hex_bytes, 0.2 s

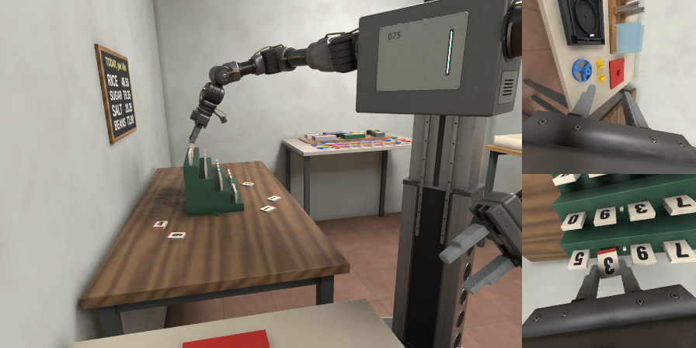R -295 189 1335, -48 88 1, 21 13 -97, 35. L 288 269 422, -81 57 -16, -59 -79 17, 47. Base. Camera 419, -1 25 97, 100 4 0

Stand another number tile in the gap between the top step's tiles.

7FE8188338038157FBC6680080080080080080092A800800800
